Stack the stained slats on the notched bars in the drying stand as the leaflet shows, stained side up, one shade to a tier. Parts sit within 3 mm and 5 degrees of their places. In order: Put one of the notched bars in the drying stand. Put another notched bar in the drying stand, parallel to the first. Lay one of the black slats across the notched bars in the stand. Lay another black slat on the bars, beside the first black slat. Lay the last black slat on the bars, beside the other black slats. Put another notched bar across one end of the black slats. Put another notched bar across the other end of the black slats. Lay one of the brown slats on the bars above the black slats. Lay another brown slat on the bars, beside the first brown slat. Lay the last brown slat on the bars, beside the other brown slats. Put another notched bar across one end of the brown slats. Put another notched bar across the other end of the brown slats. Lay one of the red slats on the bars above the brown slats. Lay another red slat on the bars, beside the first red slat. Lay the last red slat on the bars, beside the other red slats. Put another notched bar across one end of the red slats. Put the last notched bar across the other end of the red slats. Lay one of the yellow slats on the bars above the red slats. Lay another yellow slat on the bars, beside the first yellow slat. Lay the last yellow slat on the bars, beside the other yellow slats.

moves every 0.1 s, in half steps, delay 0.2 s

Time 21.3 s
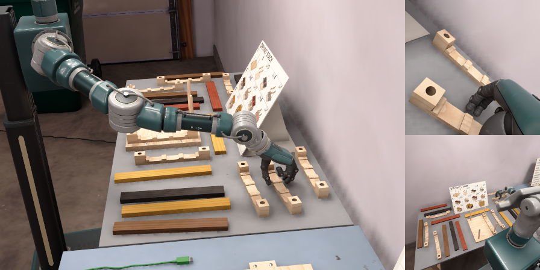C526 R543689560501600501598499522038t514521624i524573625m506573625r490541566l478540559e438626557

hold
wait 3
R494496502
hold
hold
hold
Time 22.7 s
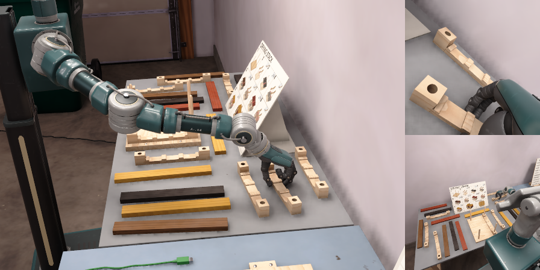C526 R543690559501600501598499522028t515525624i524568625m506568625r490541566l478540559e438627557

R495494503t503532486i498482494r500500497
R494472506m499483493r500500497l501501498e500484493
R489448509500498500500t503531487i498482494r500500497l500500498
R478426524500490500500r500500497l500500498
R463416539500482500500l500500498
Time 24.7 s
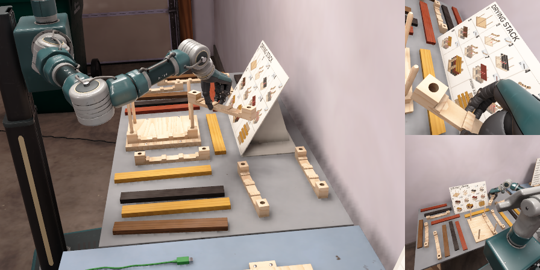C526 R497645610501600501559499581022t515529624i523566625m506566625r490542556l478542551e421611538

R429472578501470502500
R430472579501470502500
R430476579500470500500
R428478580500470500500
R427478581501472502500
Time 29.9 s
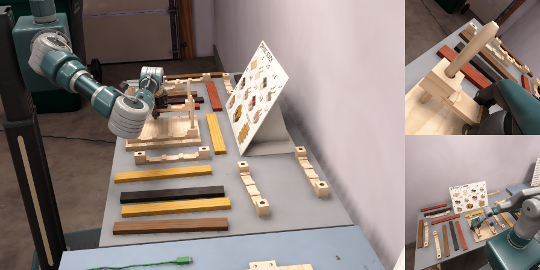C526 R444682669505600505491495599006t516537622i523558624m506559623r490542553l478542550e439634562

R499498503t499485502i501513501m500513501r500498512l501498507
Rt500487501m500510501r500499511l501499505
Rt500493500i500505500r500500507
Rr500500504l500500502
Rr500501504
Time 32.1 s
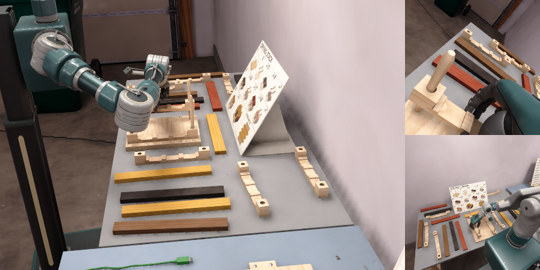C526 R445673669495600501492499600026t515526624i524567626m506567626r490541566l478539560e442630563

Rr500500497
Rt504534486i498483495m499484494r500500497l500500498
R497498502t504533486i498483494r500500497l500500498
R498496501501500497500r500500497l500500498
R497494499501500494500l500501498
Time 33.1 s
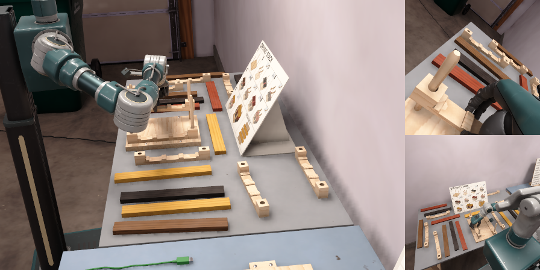C526 R445673669499600502492498600022t515529624i523566625m506566625r490541558l478541553e441630563

R498500501498500504500t502518495i499491498m500492497
R497508502498500508500t500501500i500501500m501500501l500500501
R497508502498500508500t500499500i500501500m500501501
Rt500499500i500502500m500502500
Rt500499500i500502500m500502500
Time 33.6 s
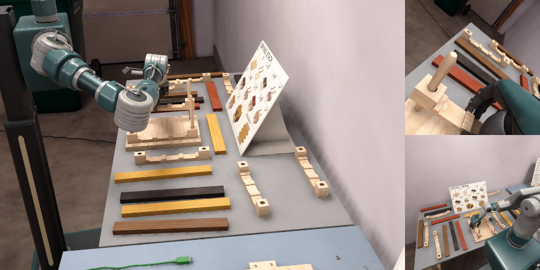C526 R445673669496600501492498600024t515528624i523566625m506566625r490542557l478542552e442630563

R501500502t500498500i500503500m500503500
R517502503t500493500i500506500m500506500r500500503l500500502
R537502505t500494500i500504500m500504500r500499504l501497503
R551504505t500496500l500499503
R554504505t500499500i501500500r500498504l500500503
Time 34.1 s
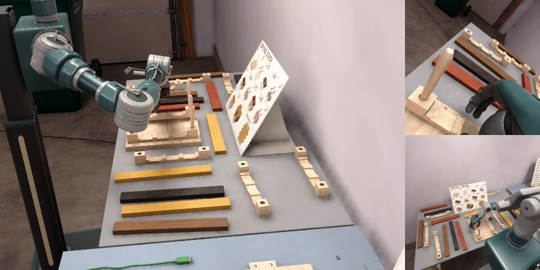C526 R446673669494600501491499600032t515524624i523571625m506571626r490542558l478542553e442630564

R541502504l500500503
R524502504r500499503
R508500502r500501503l501499502
Rr500500502
Rr500501502
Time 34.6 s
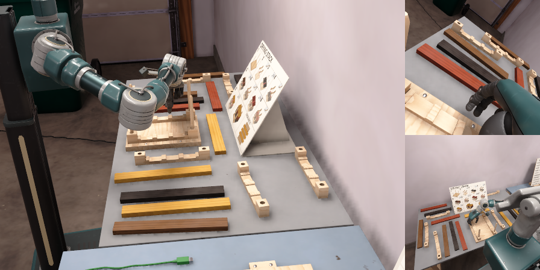C526 R458674670494600501491499600038t515520624i524573625m506573626r490539563l478540558e444630567

Rl500500501
R499496503t500498500i500503500m501503500e501492494
R499476503500504500500t500496500i500505500m501505500
R498452501500508500500
R499424503499518498500
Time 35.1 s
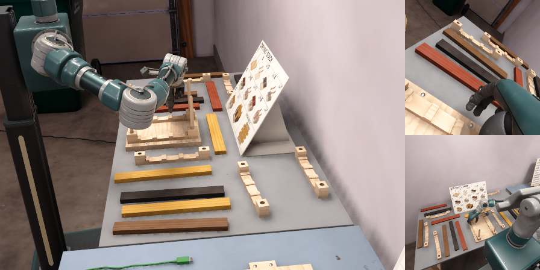C526 R459673670494600501492499600041t515519624i524575625m506574626r491540566l479539560e444629567

R504406502499528498500
R509400503499532498500
R515404505500534500500
R526412507498536501500e515450509
R539422508497536499500
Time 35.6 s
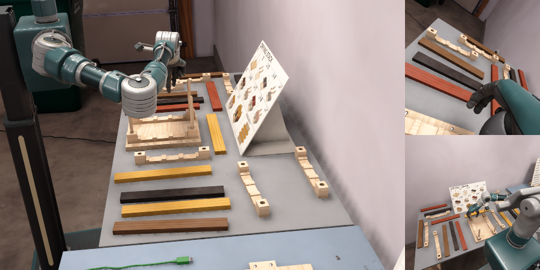C526 R460651670496600502514499599047t515516624i524578625m507578626r491540566l479539560e446620566

R555446512499536498500
R570476512499534498500
R577510512497534499500
R577534512497536499500
R575552513499536498500
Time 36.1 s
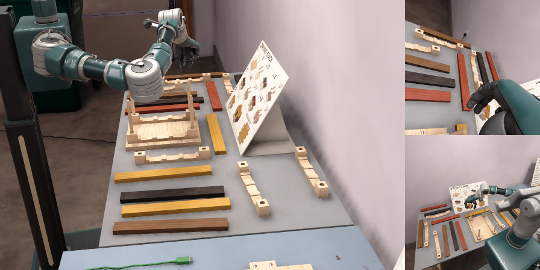C526 R475637672496600502546500589047t515516624i524578625m507578626r491540566l479539560e451611570

R575556513501534497500
R573556512498530497500e511518531
R564550511498524497500e511512531
R547538510499514498500
R530526506501506497500
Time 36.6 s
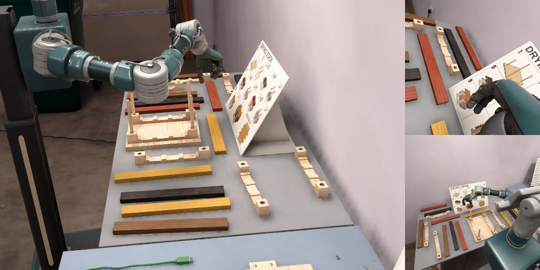C526 R496650675497600502571501571047t515516624i524578625m507578626r491540566l479539560e454615578

R514514503501502497500
hold
hold
hold
B503503504
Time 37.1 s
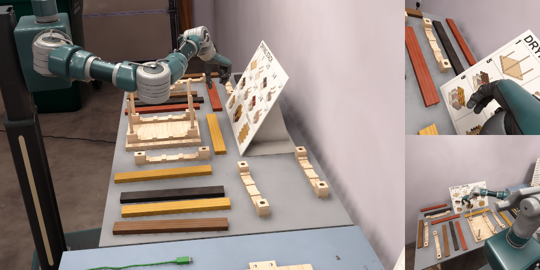C526 R502655676498600502574501567047t515516624i524578625m507578626r491540566l479539560e455617581

B510512516
B520524532
R500502512498500501500 B528535547
B533542556
B534544558
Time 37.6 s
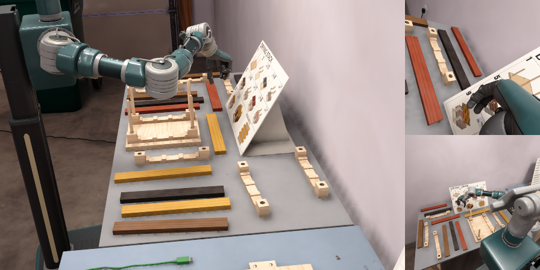C526 R504655693498600502570500572047t515516624i524578625m507578626r491540566l479539560e461617592

B532540553
B526532542
B517521528
B506509512
hold
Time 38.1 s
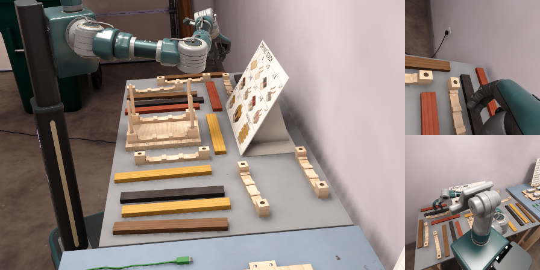C526 R504655746497600501555501584047t515516624i524578625m507578626r491540566l479539560e481617639

hold
hold
hold
hold
hold
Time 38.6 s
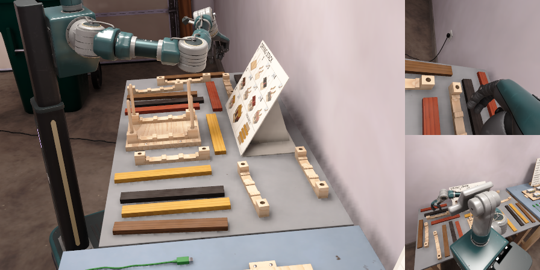C526 R503655747497600501554501584047t515516624i524578625m507578626r491540566l479539560e482617643

R497498499
hold
hold
R508500505500506500500
R520502508500516500500
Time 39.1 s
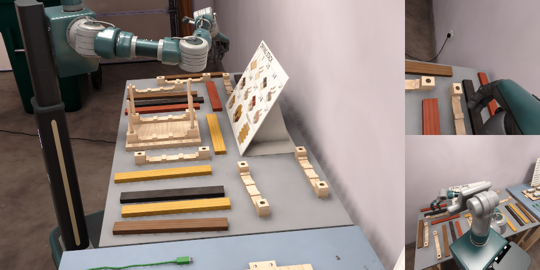C526 R503655748497600501554501584047t515516624i524578625m507578626r491540566l479539560e482617644

R531514511499526498500
R537526512499534498500
R537532512499536498500
R537530512501538497500
R534530511499538496500
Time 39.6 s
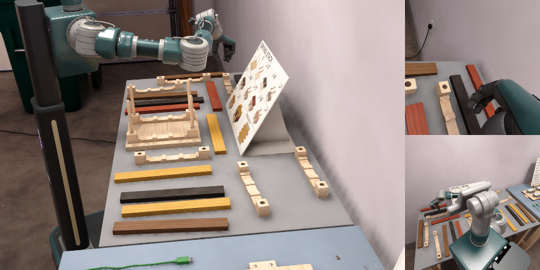C526 R511659750497600501571501571047t515516624i524578625m507578626r491540566l479539560e482618649

R531530511498538497500
R531530511499538498500
R534530511501538497500
R534532511499538498500e493504548
R534532511499536498500
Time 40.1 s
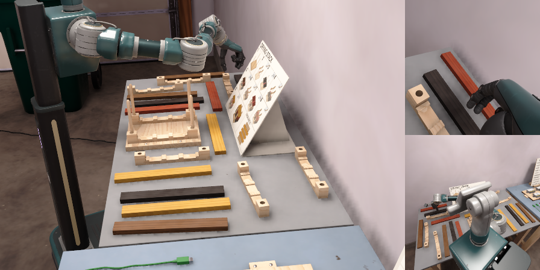C526 R521668753499600502591500542047t515516624i524578625m507578626r491540566l479539560e481622658

R533530510499534498500
R530530509499530498500
R522528507499522498500
R512524504501512497500
R504514502
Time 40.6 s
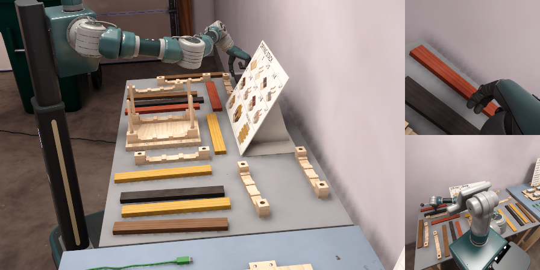C526 R530676756500600501599500512047t515516624i524578625m507578626r491540566l479539560e479624671

hold
R498498501499500498500
hold
R497500499
R497512492
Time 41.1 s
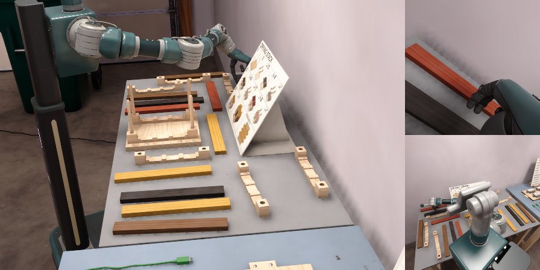C526 R532679756501600501600499508047t515516624i524578625m507578626r491540566l479539560e478626674

R498526487
R498534489
R498534497
R497528499
R497522499
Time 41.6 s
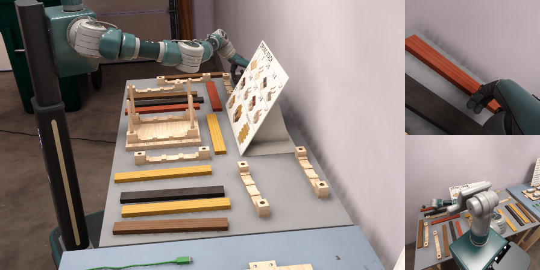C526 R532685754501600501600499508047t515516624i524578625m507578626r491540566l479539560e477628673

R497512499
hold
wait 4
R497496499
hold
hold
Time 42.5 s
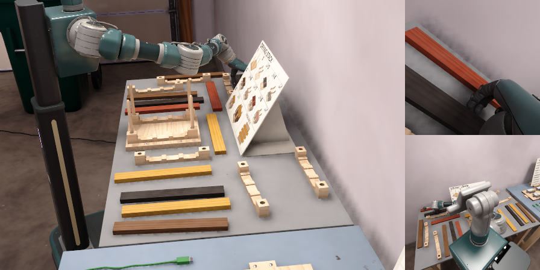C526 R532689754501600501600499508047t515516624i524578625m507578626r491540566l479539560e476631673

hold
Rt500506500i500494500m500494500
Ri500489500
Ri500495500m500494500
Rt500504500i500498500m500494500
Rt501506499i499496499m500497499r500500499
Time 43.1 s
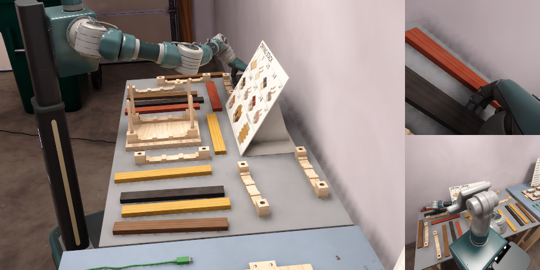C526 R532689754501600501600499508037t515520624i524571626m507573626r491540566l479539560e476630673

Rt502520495i498489497m499491496r499500497l500500498
Rt503533489i498483495m499485493
Rt504535487i498482495m499484493r500500497l501500497
R496484501t504535487i498481495m499483494r500500497
R496462501l501501498
R498432501r500500497l501500498e511466495
R498406501t503533489m500484494l500500498e515452497
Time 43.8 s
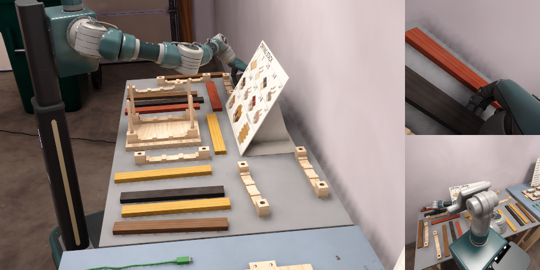C526 R532688754501600501600499508032t515523624i524570625m506570625r490540562l479540557e477630673

R497392499t503530490i498483495m500485494r500501497l500500498e514448496
R494390499498500501500t502528491i498484496m500486495l500500498
R492390498t502525492i499486496m500488495r500501497l500501498
R489390498t502524493m500488496l500501498
R486390497t502523494i499487497m499489497r500501498
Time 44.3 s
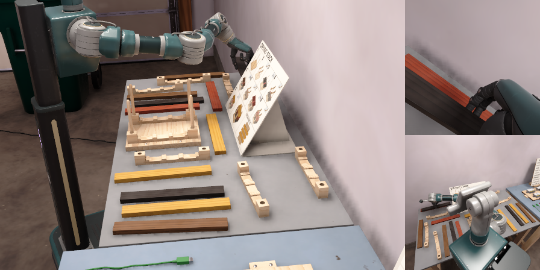C526 R532664754501600501600499508032t515523624i523570625m506570625r490541559l479540554e480619671

R482392495t502523494l500501499e504446502
R466410489i498488497m499489496r499501499l500501499
R444442477
R431490471498500501500
R432540473t503527492i499487496m500488496r500501500e505528463
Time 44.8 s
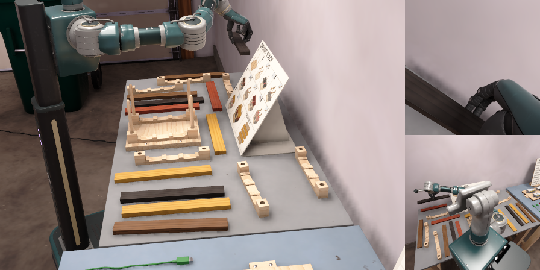C526 R527636752501600500600499508033t514522624i524570625m506570625r490542556l478542551e482606669

R444576480t503528491i498486496e502540467
R462588486t503529491m499487495e500544481
R478574493i498486496e498536489
R489554498499500503500i499485496
R494532499
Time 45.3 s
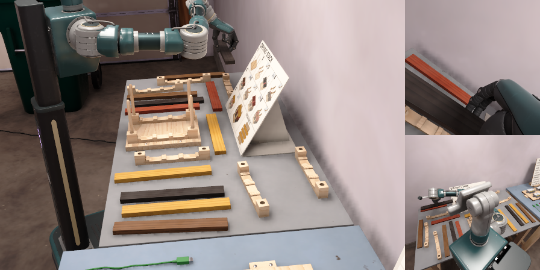C526 R513647745501600500600499508032t514522624i523569625m507570625r490543556l478542551e483613660

R497514499
hold
hold
B497500500
Rt503528491i498486496 B488500500
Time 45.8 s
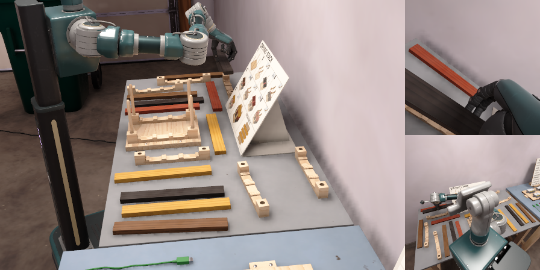C526 R511655745499600500600501508032t514522624i524569625m506570625r490543556l478542551e482616659

B476500500
B463500500
R492494498 B452500500
B444500500
R498498501499500498500 B439500500
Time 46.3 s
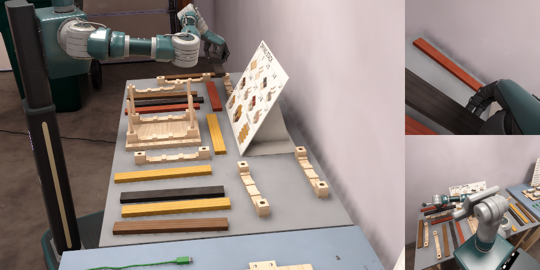C526 R501655740499600500600501508032t514522624i524569625m506570625r490543556l478542551e474616655

B437500500
R498500501 B436500500
B439500500
R498500501 B444499500
B452499500
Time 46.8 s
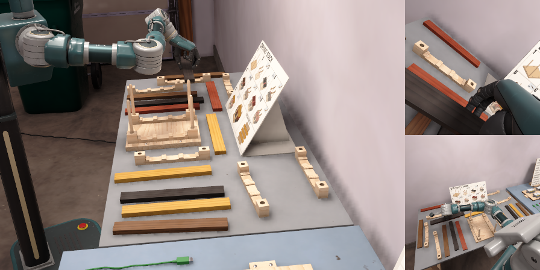C526 R471655725500600499600500508032t514522624i524569625m506570625r490543556l478542551e445616641

Rm500488496 B461500501
B472500501
B484500500
hold
hold
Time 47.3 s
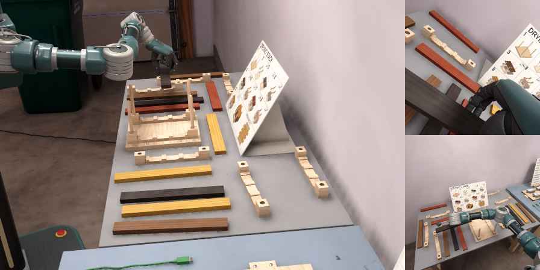C526 R451655715500600499600500508032t514522624i524569625m507570625r490543556l478542551e423617630

hold
hold
Rt503527492i498487497
hold
hold
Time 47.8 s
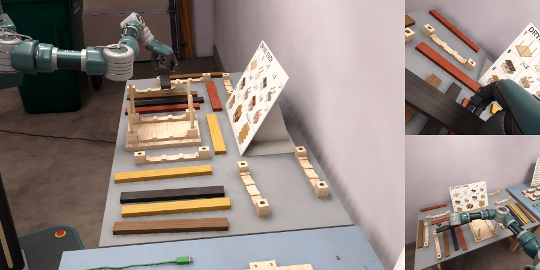C526 R451655715500600499600500508032t514522624i524569625m507570625r490543556l478542551e422616629

hold
R503494483t503526492m499489496
R508492461
R516502432t503525492
R521516412
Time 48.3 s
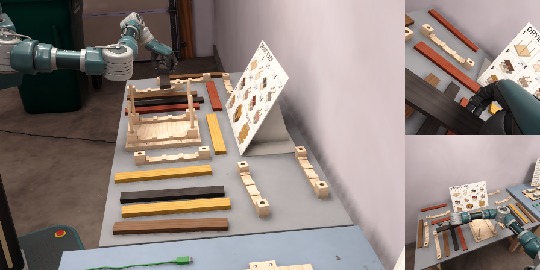C526 R452654712500600499600500508033t514523624i524570625m506570625r490543556l478542551e422616628

R523526404502500499500e491510403
R519528404e486506402
R504530404
R490530404t503526492i499486496m500488496
R472528406
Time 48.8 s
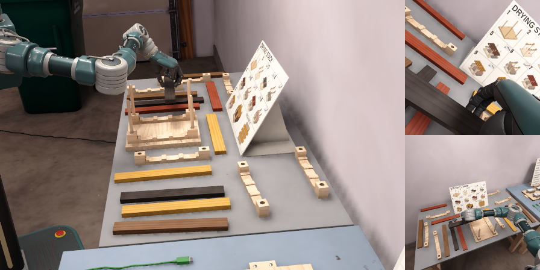C526 R458660688501600500600499508033t514523624i523570625m506570625r490543556l478542551e420618605

R458528410
R445528416
R440528422
R440526430e456488429
R446524440e458484436
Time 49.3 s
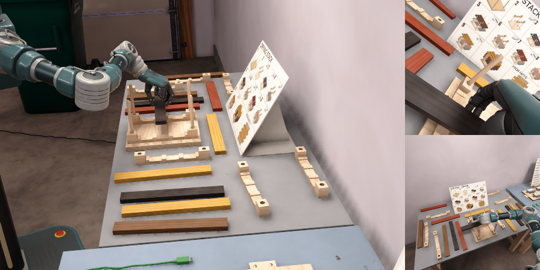C526 R448668663501600500600499508032t514523624i524569625m507570625r490543556l478542551e411620580

R461522459
R477520477
R489512490
hold
hold
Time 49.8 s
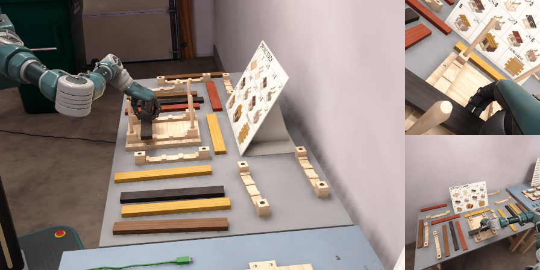C526 R438675651501600500600499508032t514523624i524569625m507570625r490543556l478542551e402618566

hold
hold
hold
R499498503
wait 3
R497506502501502497500
R497512502501504494500
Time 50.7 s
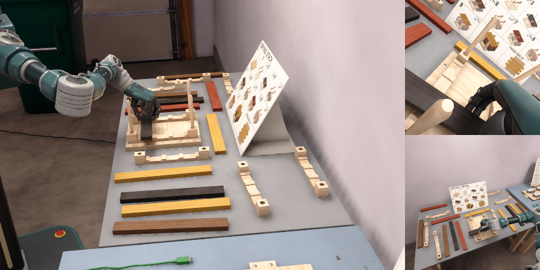C526 R438675651501600500600499508032t514523624i524569625m507570625r490543556l478542551e402618566

R497520502
R498522501499502498500
R497520499
R497514499
R498510501
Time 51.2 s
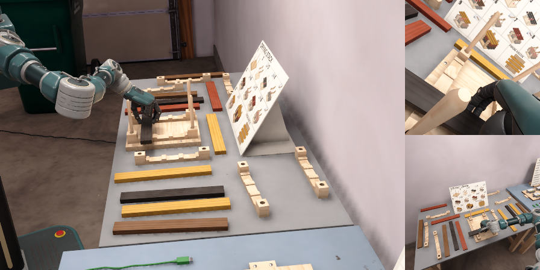C526 R438679651503600500600497506032t514523624i524570625m507570625r490543556l478542551e402620567

R497506502
hold
R498502501
hold
hold
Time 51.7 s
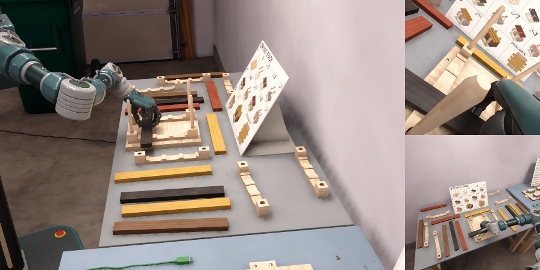C526 R438681652503600500600497506032t514523624i524569625m507570625r490543556l478542551e402621567

Rt502514497i499493498m499494498
Rt499500500i500499500m500499500
R497498499t500499500i500501500m500501500
R497496499t500499500i500502500m500502500
Rt500499500i500502500m500502500
R498490501t500498500i500503500m500503500
R499472503502496499500t501494500i500506500m500506500r500499504l501498502
R502452506500490500500t501496500l500499503
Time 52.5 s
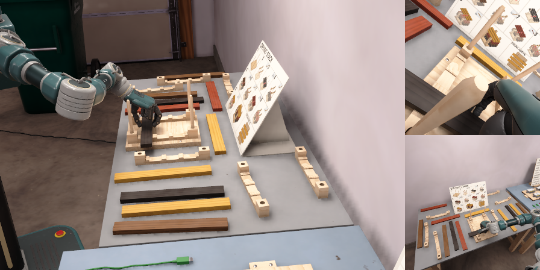C526 R438681651503600500600497506038t514520624i524572625m507572626r490543556l478542551e402621567

R509442518500478500500m500503500r500498507l501498506
R518442531500468500500i499501500l500500504
R527456542500462500500r500501503l500500502
R533474550500462500500r500500502l500500502
R535490554500462500500r500500502e520494523
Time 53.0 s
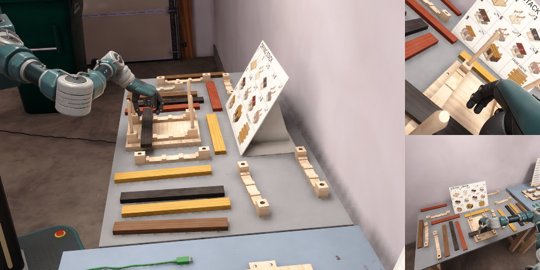C526 R441670655503600501598497521048t515515624i524578625m507578626r490541563l478540556e402617566

R534498552500462500500
R531506551500462500500t500501500r500499501l501500501
R528510551501462502500r500499501
R524510551503462501500
R521510553502464499500l500499501
